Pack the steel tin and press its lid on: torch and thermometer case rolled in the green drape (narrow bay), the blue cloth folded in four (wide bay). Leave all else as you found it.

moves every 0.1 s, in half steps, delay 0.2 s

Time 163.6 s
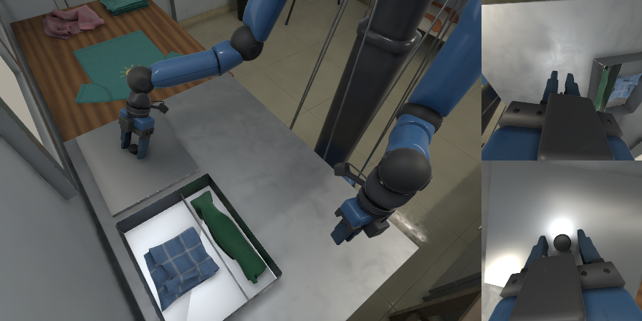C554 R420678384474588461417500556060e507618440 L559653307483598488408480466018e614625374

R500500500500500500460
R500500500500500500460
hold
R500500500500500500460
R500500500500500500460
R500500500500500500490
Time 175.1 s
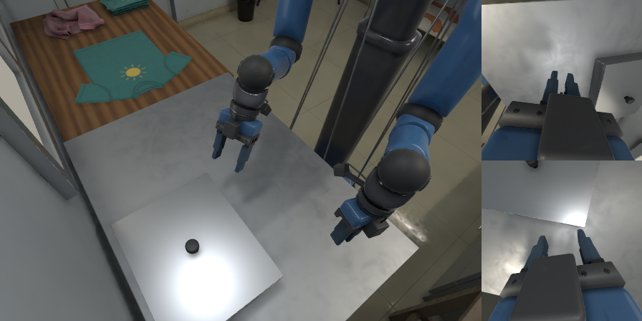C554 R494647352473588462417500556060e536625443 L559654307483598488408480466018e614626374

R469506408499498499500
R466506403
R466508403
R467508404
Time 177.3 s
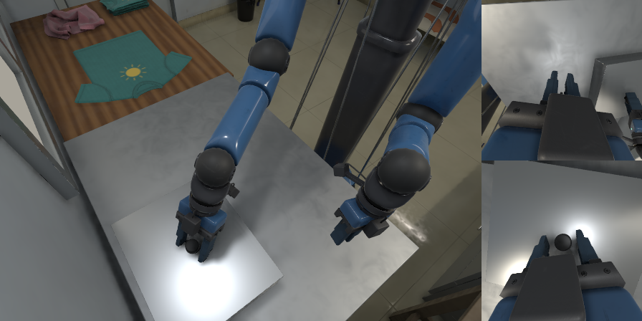C554 R475665303474588461417501556041e519604400 L559654307483598488408480466018e614626374

hold
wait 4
R501496499
hold
R501494499
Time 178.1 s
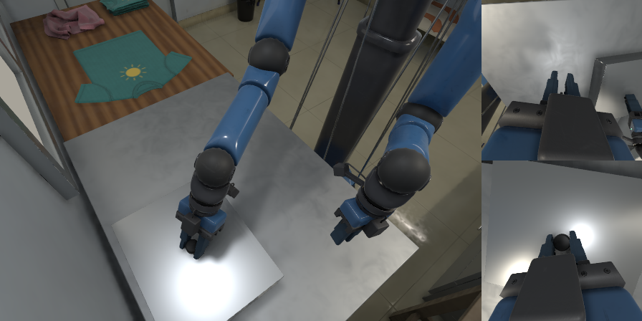C554 R475665303474588461417500556031e519604400 L559654307483598488408480466018e614626374

R501492499
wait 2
R501492499499500501529
R501494499
R500496500
R501494501
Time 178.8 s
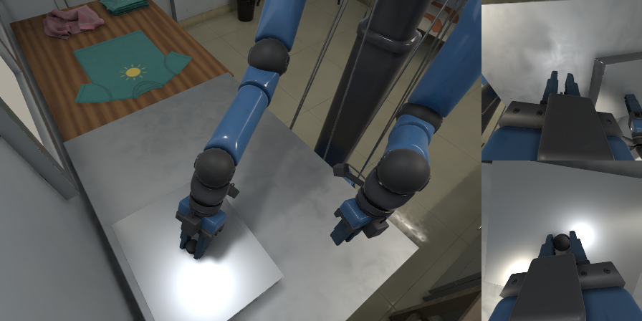C554 R475665303474588461417500556031e519604400 L559654307483598488408480466018e614626374

R508478512
R516462525
R521448537
R523446550
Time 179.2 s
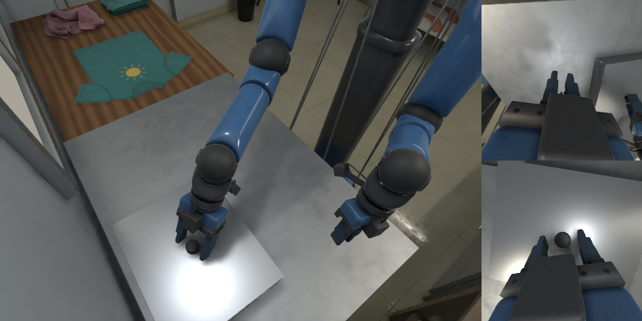C554 R477659305474588460417500556060e521606403 L559654307483598488408480466018e614625374

R528460570
R532476587
R533488599
R533492601
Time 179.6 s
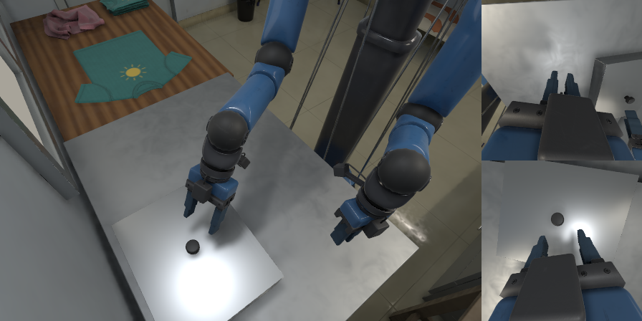C554 R483650320474588460417500556060e526615416 L559654307483598488408480466018e614626374

R535492603
R533492601
R533494601
R532494597
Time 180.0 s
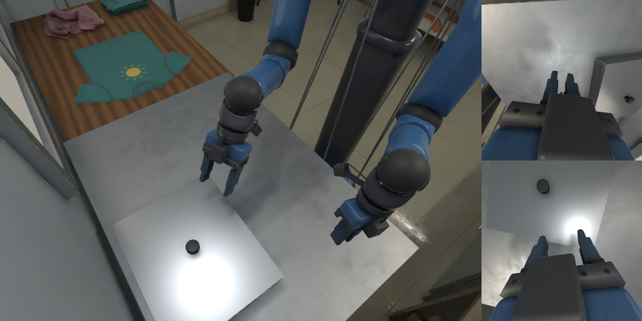C554 R490647342474588460417500556060e533623435 L559654307483598488408480466018e614625374

R525494578
R518496556
R509500529
hold
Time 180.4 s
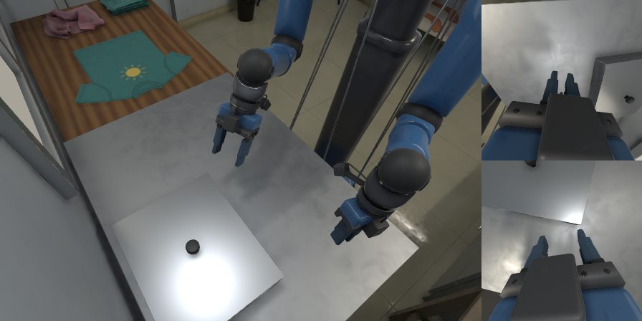C554 R495646359474588460417500556060e539626450 L559654307483598488408480466018e614625374

hold
hold
hold
R501500501
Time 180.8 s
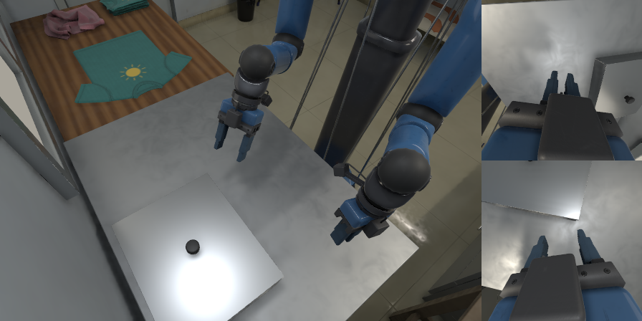C554 R496646360474588461417500556060e539626450 L559654307483598488408480466018e614626374

hold
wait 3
R501500501
hold
hold
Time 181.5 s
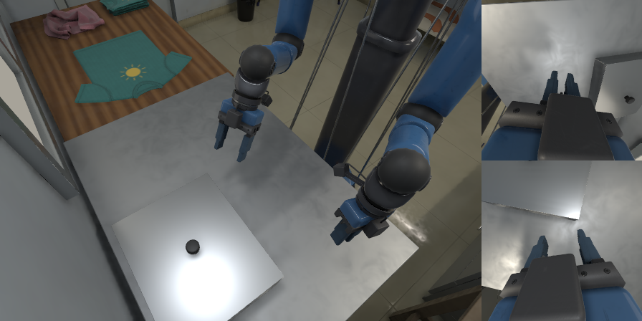C554 R496646360474588461417500556060e539626451 L559654307483598488408480466018e614626374

hold
hold
hold
hold
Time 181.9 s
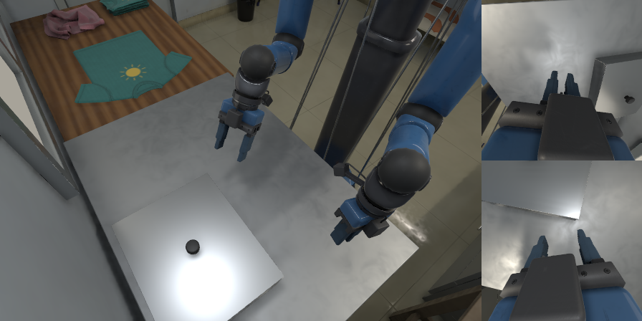C554 R496646360474588461417500556060e539626451 L559654307483598488408480466018e614626374

hold
hold
hold
hold
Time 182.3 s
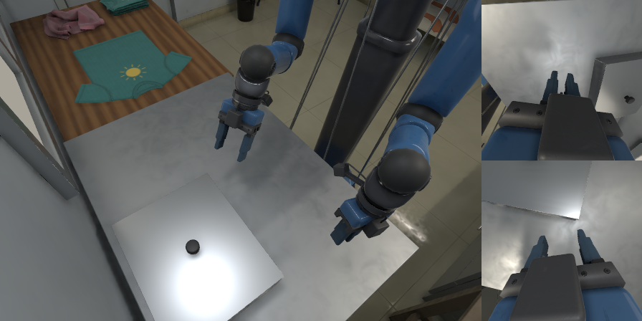C554 R496646360474588461417500556060e539626451 L559654307483598488408480466018e614626374

done
